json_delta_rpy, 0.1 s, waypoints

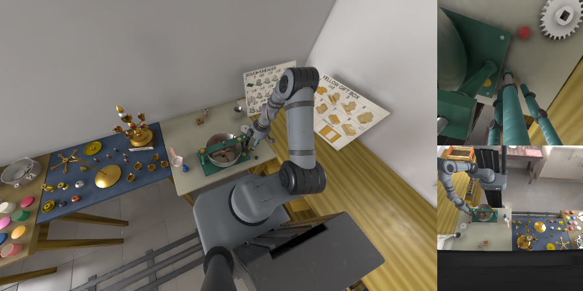R 376 -229 34, 0 12 -99, 87 -49 -6, 48. Base. Head -22 58. Camera 4 143 822, 49 -20 -85, -37 -93 0

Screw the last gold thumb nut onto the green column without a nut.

{"arm": {"position": {"x": -0.3, "y": -0.8, "z": -11.5}, "rotation": {"roll": -0.1, "pitch": -0.2, "yaw": 0.0}}, "base": {"forward": 0.0, "left": 0.2, "turn_left": 0.0}, "head": {"pan": 0.1, "tilt": -0.2}}
